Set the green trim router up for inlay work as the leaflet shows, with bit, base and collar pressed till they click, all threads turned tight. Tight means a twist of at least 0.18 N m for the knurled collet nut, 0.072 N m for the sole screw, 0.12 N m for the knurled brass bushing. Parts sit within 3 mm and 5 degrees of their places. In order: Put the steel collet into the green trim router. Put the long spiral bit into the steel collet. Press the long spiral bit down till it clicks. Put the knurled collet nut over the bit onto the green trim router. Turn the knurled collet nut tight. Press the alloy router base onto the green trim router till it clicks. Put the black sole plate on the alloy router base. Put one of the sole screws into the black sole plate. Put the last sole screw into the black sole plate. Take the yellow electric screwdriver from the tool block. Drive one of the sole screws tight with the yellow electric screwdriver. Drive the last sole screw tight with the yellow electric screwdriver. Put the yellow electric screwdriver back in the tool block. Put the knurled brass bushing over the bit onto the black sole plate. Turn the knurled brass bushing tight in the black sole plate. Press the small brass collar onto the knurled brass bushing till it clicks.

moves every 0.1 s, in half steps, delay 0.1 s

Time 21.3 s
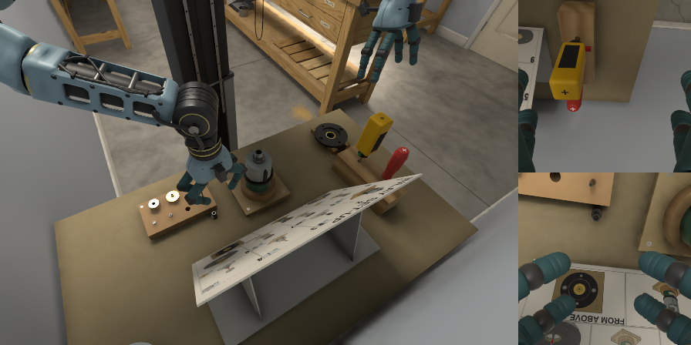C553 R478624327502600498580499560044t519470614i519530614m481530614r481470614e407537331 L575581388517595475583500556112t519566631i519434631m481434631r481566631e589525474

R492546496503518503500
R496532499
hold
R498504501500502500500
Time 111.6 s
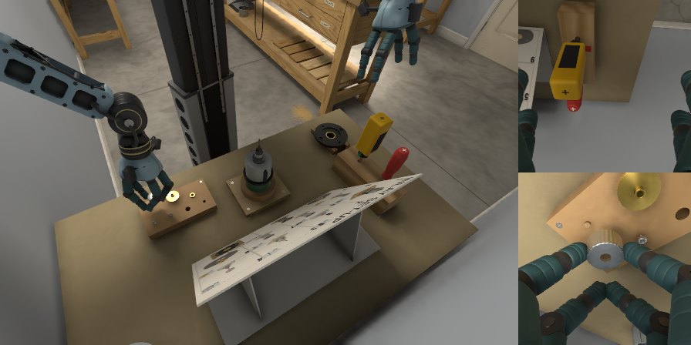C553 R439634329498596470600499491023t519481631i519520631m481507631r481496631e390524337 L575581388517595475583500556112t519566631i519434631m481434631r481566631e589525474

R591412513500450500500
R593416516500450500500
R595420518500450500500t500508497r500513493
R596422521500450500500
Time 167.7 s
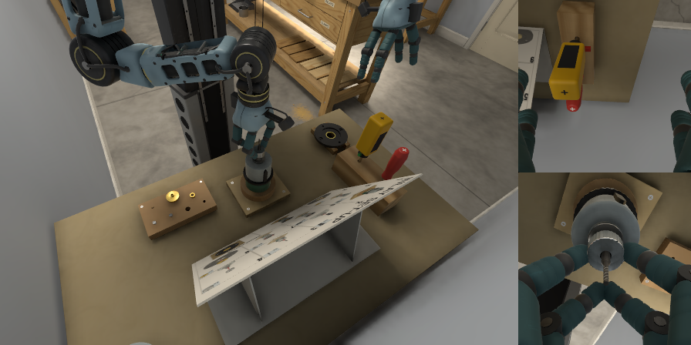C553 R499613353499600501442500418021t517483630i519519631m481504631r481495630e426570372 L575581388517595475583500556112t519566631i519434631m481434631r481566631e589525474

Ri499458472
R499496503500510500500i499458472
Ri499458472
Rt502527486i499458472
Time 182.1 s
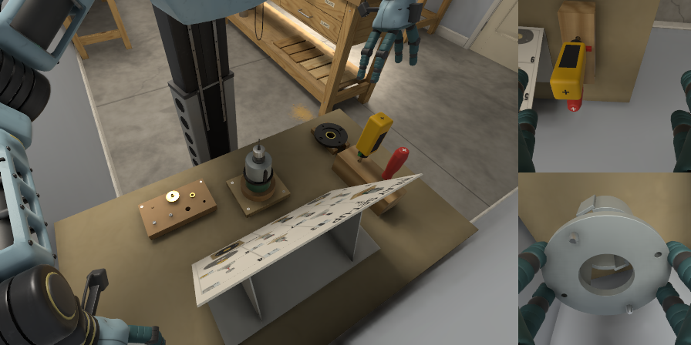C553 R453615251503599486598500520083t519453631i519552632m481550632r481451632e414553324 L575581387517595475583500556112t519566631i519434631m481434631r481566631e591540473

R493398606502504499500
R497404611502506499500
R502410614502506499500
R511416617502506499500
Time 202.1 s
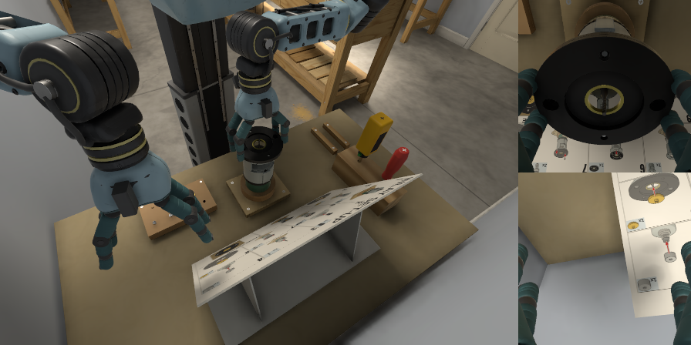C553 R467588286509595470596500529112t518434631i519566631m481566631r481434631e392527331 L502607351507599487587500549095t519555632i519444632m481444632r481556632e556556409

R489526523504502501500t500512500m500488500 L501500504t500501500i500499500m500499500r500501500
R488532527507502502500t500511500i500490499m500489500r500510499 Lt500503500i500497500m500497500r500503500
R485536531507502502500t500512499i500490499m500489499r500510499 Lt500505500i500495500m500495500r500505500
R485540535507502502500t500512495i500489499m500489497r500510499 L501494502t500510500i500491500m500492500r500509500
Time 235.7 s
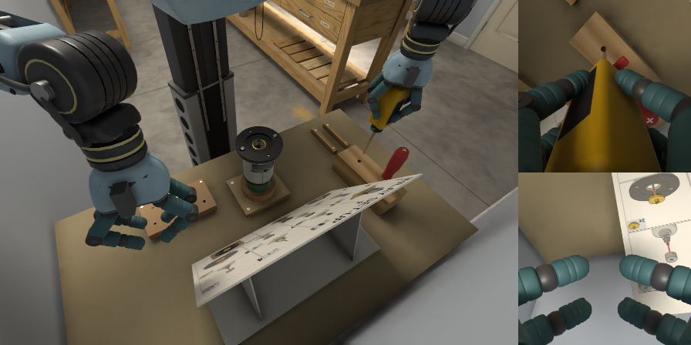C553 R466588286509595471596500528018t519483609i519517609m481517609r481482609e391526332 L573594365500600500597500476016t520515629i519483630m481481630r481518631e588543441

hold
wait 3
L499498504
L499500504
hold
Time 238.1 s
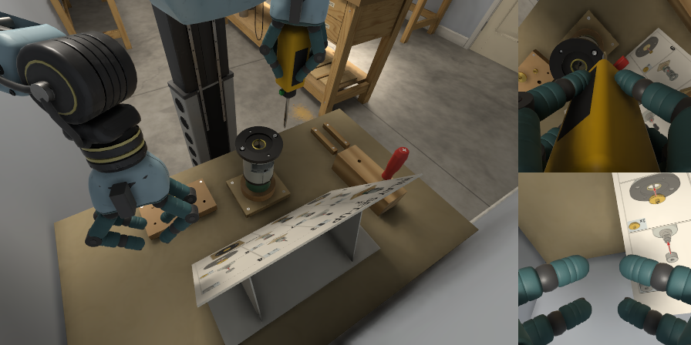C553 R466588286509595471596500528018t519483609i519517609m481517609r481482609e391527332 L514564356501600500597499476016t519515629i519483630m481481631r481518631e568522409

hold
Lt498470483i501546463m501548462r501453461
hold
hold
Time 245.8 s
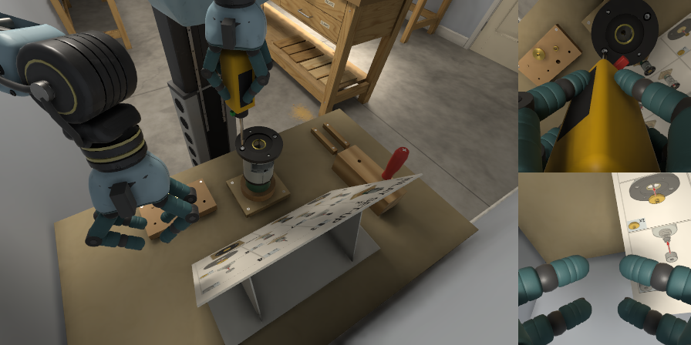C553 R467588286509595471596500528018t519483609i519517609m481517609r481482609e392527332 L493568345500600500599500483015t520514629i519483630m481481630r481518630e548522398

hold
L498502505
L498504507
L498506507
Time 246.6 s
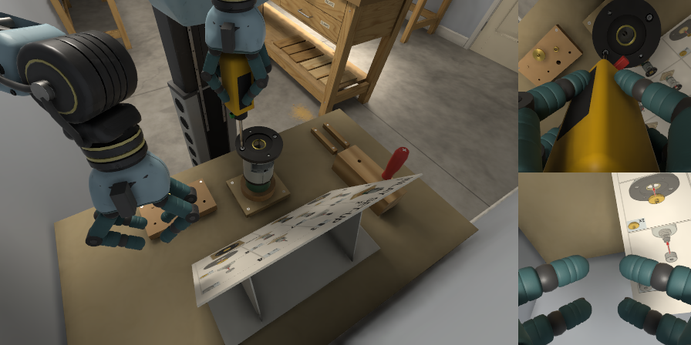C553 R466588286509595471596500528018t519483609i519517609m481517609r481482609e391527332 L493570345500600500599500483015t520514629i519483630m481481630r481517630e548522398

L499510504
L501512502
L501514502
hold
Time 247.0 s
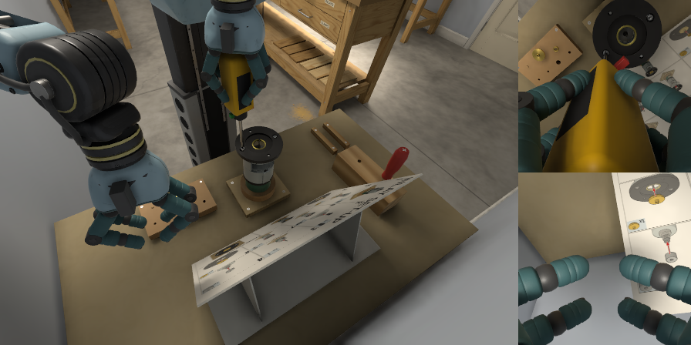C553 R466588286509595471596500528018t519483609i519517609m481517609r481482609e392527332 L493570346500600499599500483015t520514629i519483630m481481630r481517630e549522398

L501514502
hold
hold
hold
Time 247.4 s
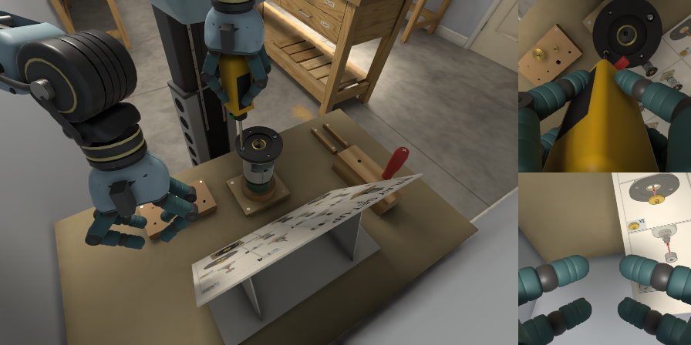C553 R466588286509595471596500528018t519483609i519517609m481517609r481482609e392527331 L493570346500600499599500483015t520514629i519483630m481481630r481517630e548522398

L501514502
hold
hold
hold
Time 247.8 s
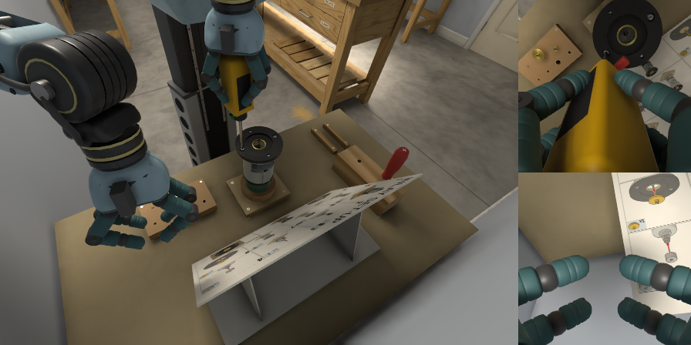C553 R466588286509595471596500528018t519483609i519517609m481517609r481482609e392527331 L493570345500600500599500483015t520514629i519483630m481481630r481517630e548522398

L501514504
hold
hold
hold
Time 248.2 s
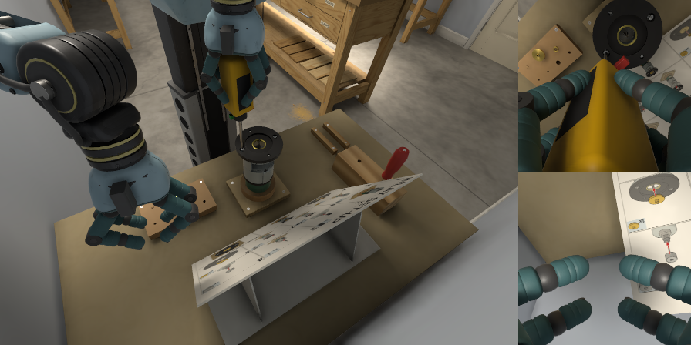C553 R466588286509595471596500528018t519483609i519517609m481517609r481482609e392527331 L492570346500600500599500483015t520514629i519483630m481481630r481517630e548522398

L501514502
hold
hold
hold
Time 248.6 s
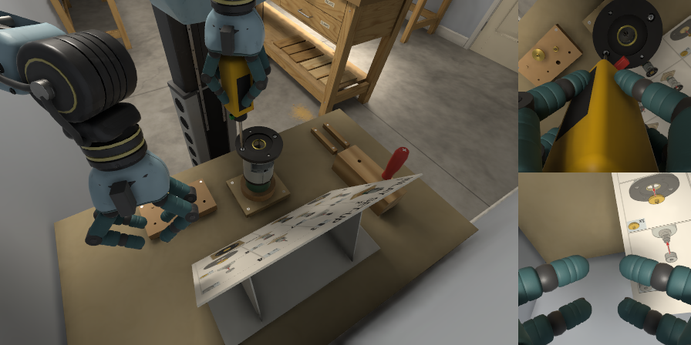C553 R466588286509595471596500528018t519483609i519517609m481517609r481482609e392527331 L492570346500600499599500483015t520514629i519483630m481481630r481517630e548522398

hold
hold
hold
L501514502
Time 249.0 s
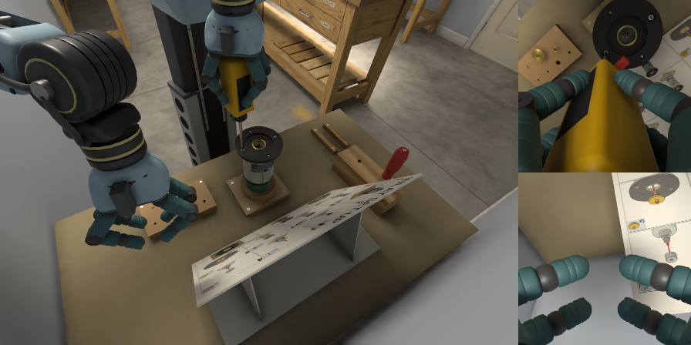C553 R466588286509595471596500528018t519483609i519517609m481517609r481482609e392527331 L492571345500600500599500483015t520514629i519483630m481481630r481517630e548522398

hold
hold
hold
hold
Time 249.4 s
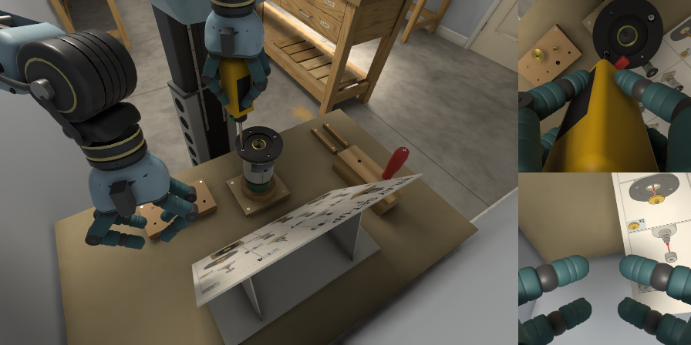C553 R466588286509595471596500528018t519483609i519517609m481517609r481482609e392527331 L492571346500600500599500483015t520514629i519483630m481481630r481517630e548522398

hold
hold
L500512500
hold
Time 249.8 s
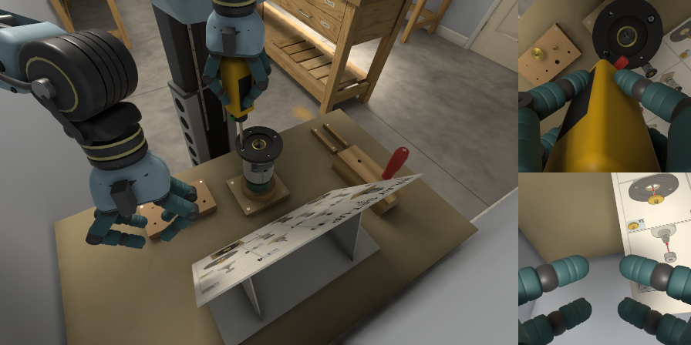C553 R467588286509595471596500528018t519483609i519517609m481517609r481482609e392527331 L493571346500600499599500485015t520514629i519483630m481482630r481518630e548522398

L501512502
hold
hold
hold
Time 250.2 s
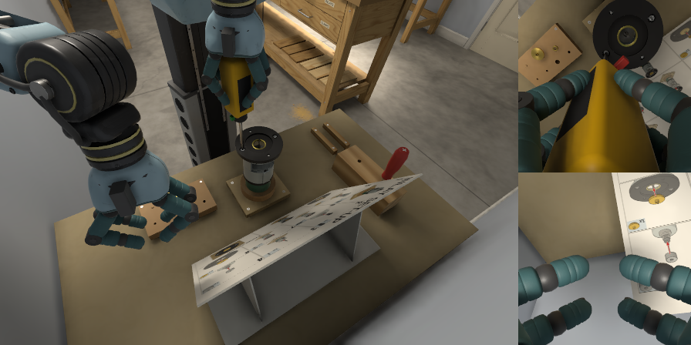C553 R466588286509595471596500528018t519483609i519517609m481517609r481482609e392527331 L493571345500600500599500484015t520514629i519483630m481482630r481518630e548522398

L501508504501502502500
L501504504501498502500
L501502504501494502500
L501500504500490500500
L501500504500492500500
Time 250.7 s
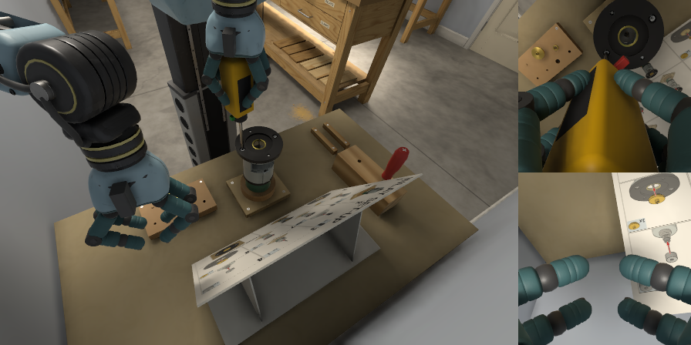C553 R466588286509595471596500528018t519483609i519517609m481517609r481482609e392527331 L493571345500600500599500486015t520514629i519483630m481481630r481517630e549523398

L499500504
hold
hold
hold
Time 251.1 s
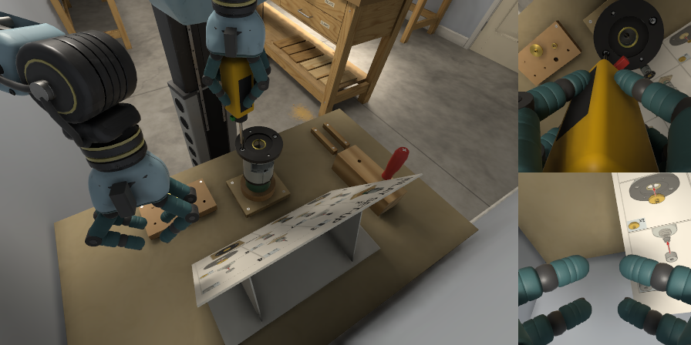C553 R466588286509595471596500528018t519483609i519517609m481517609r481482609e392527332 L493571345500600500599500490015t520514629i519483630m481481630r481517630e549523398

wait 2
L499496504
L499494504
L499492503
L499490504
L499488504
hold
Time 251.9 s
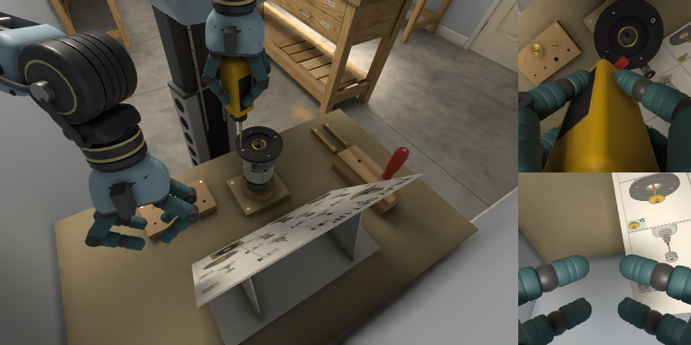C553 R466588286509595471596500528018t519483609i519517609m481517609r481482609e391527332 L493570345500600500599500490015t520514629i519483630m481481630r481517630e549522398

hold
hold
hold
L508472506
L522450509
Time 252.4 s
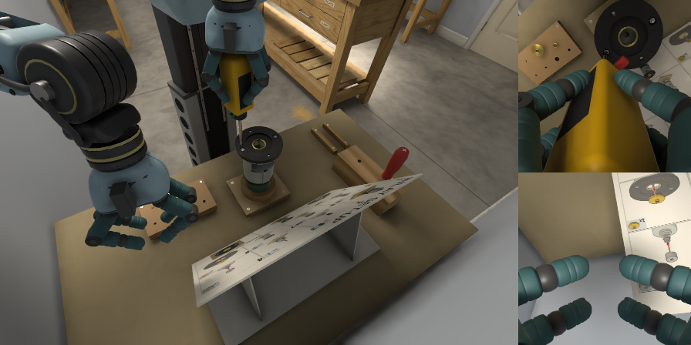C553 R466588286509595471596500528018t519483609i519517609m481517609r481482609e391527332 L493569345500600500599500490015t520514629i519483630m481481630r481517630e549522398

L557448518500502500500
L592468527500504500500
L618492533500506500500e589498547
L629510535502506499500
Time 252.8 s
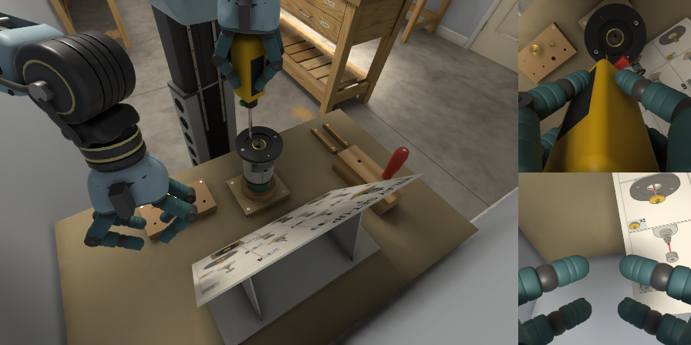C553 R466588286509595471596500528018t519483609i519517609m481517609r481482609e391527332 L500563347500600500599500489015t520514629i519483630m481481630r481517630e555520401

L629522535502506499500
L627530536502506499500
L625536535
L625540535501506497500
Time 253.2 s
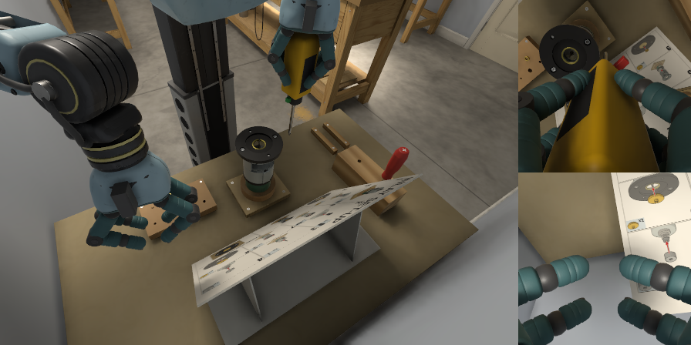C553 R467588286509595471596500528018t519483609i519517609m481517609r481482609e391527332 L521565352499600500599501485015t520514629i519483630m481481630r481517630e570522411

L625544535
L623548535499506498500
L620552534500506500500e549520572
Re503500497 L616556534500506500500
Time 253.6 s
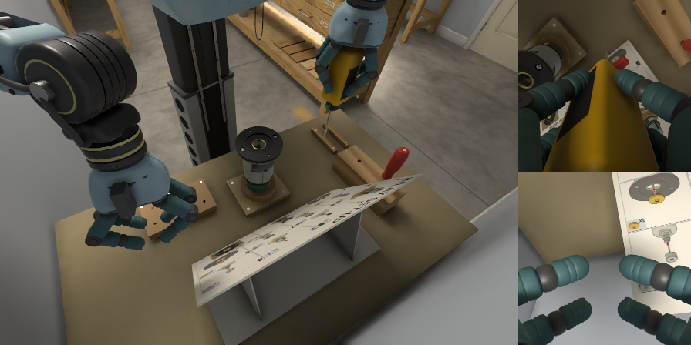C553 R466588286509595471596500528018t519483609i519517609m481517609r481482609e391527332 L542573357500600500598500482015t520514629i519483630m481481630r481517630e581527423

L613560532500506500500
L609564532
L599576529501506497500
L583580524
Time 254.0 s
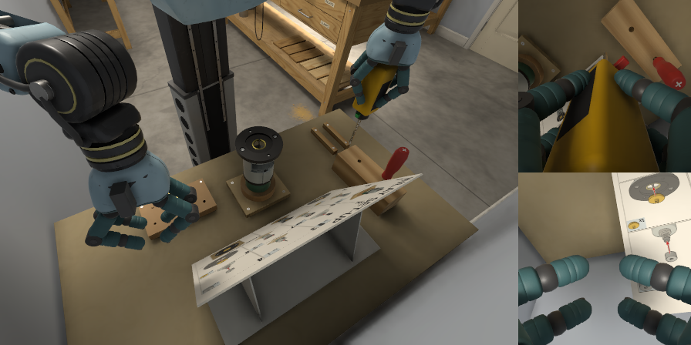C553 R466588286509595471596500528018t519483609i519517609m481517609r481482609e391526332 L561583362499600500598501479015t520514629i519483630m481481630r481517630e588530435

L555576517499504498500
L529562511
L511538507
L501516504
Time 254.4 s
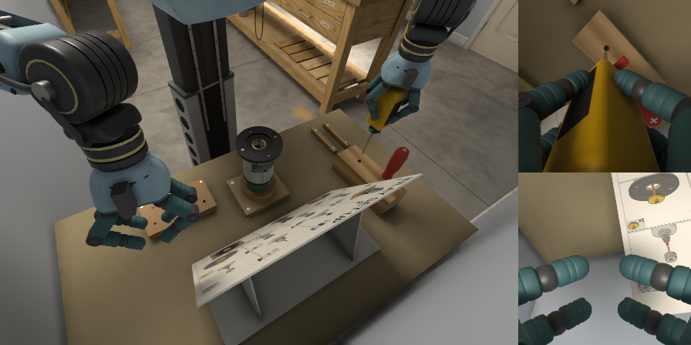C553 R467588286509595471596500528018t519483609i519517609m481517609r481482609e391526332 L573597365500600500597500477015t520514629i519483630m481481630r481517630e589535440

hold
L499498503
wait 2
L499502503
L496506501
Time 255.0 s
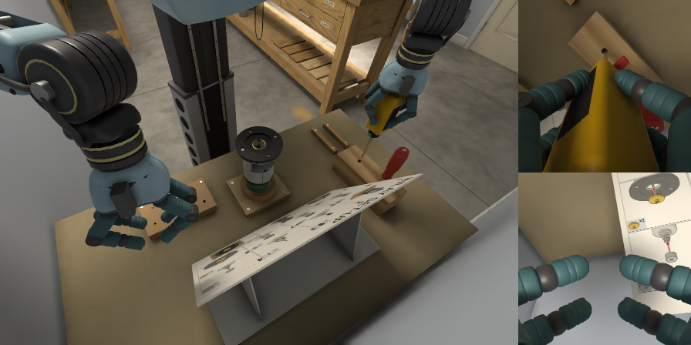C553 R466588286509595471596500528018t519483609i519517609m481517609r481482609e391526332 L573599365500600500597500477015t520514629i519483630m481481630r481517630e589536440

L496514501
L499520503
L499532503
L501542504
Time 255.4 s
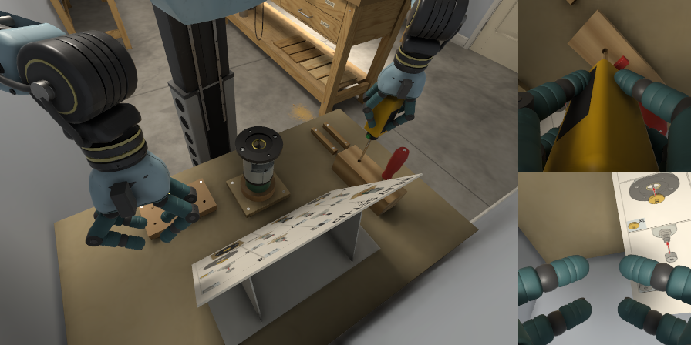C553 R466588286509595471596500528018t519483609i519517609m481517609r481482609e391526332 L573601365500600500597500477015t520514629i519483630m481481630r481517630e589537440

L501550504
L499554504
L499552504
L499548503
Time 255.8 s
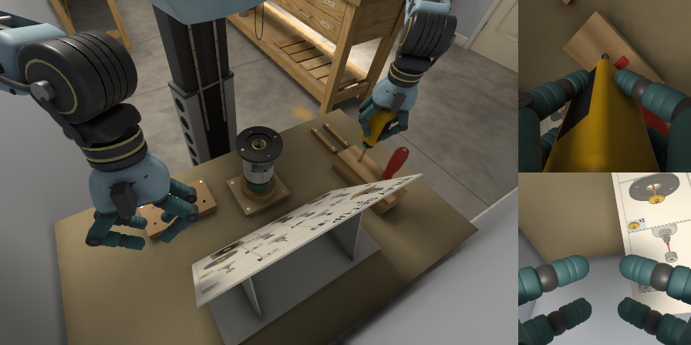C553 R466588286509595471596500528018t519483609i519517609m481517609r481482609e391526332 L573610365500600500597500477015t520514629i519483630m481481630r481517630e588541439

L499536503
L499524503
L499512504
L499506504
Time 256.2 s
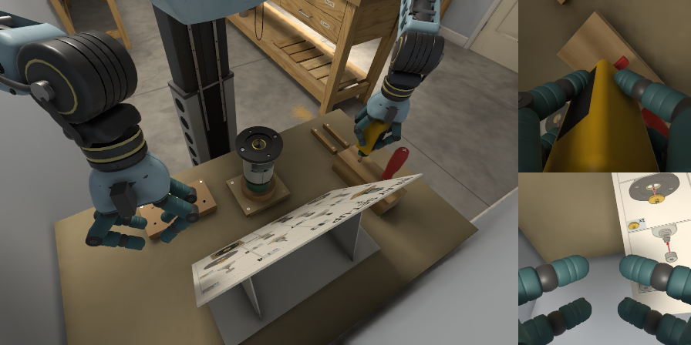C553 R466588286509595471596500528018t519483609i519517609m481517609r481482609e391526332 L573617365500600500597500477015t520514629i519483630m481481630r481517630e587544438

hold
hold
hold
R492518524503500501500 L499500503t499476487i500538475m500539475r500461475
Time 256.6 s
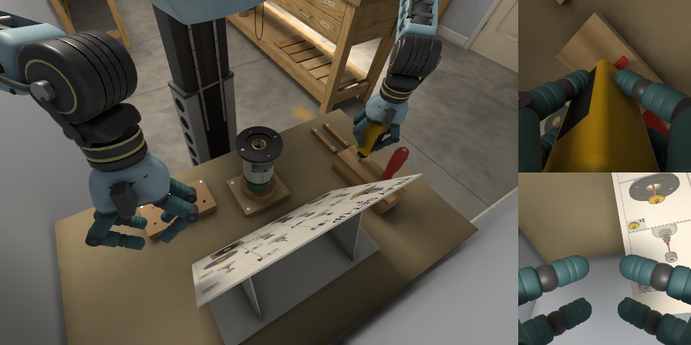C553 R466588286509595471596500528018t519483609i519517609m481517609r481482609e391526332 L573618365500600500597500477015t520514629i519483630m481481630r481517630e587545438

R482538546507500502500 Lt500491496i500515494m500515494r500485494
R472562571510502503500 Lt500501500i500499500m500499500r500501500
R468574583514504504500 Lt500503500i500497500m500497500r500503500
R464584591515504505500 Lt499505500i500496500m500496500r500504500
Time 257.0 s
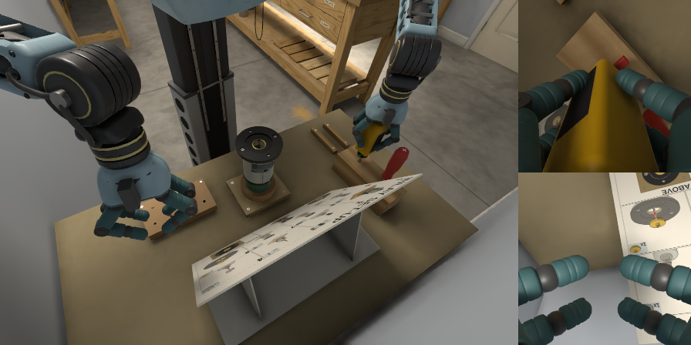C553 R463595293507596474596500528018t519483609i519517609m481517609r481482609e390525333 L573618365500600500597500477019t520516629i519481630m481479631r481519631e587545438

R463588594517504505500 Lt499519501i500483500m500483500r500517500
R464590595516502503500 Lt499525501i500478500m500479500r500522500
R465590595516502503500 L501494502t499519501i500482500m500483500r500518500
R465590593517504505500 L501468502t499507501i500492500m500494500r500507500
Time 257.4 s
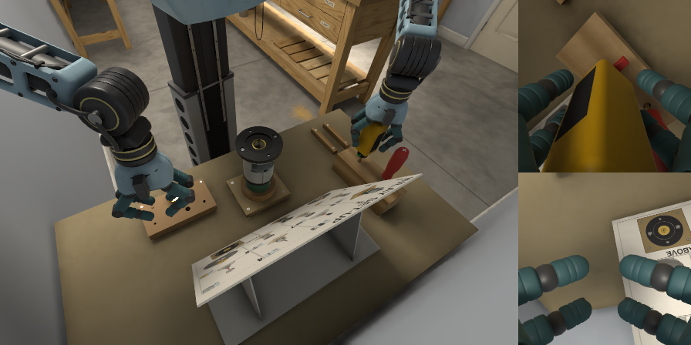C553 R457610308505598482597500526018t519483609i519517609m481517609r481482609e387524336 L573618365500600500597500477055t519536630i519465631m481464631r481535631e587545438

R464592591517504505500 L501436502t499499501i500499500
R463594589517504505500 L501400504m500502500
R465596587516502503500 L501384504t500499500r500499500e513450508
R469596581516502503500 L501392504498492501500e513454512
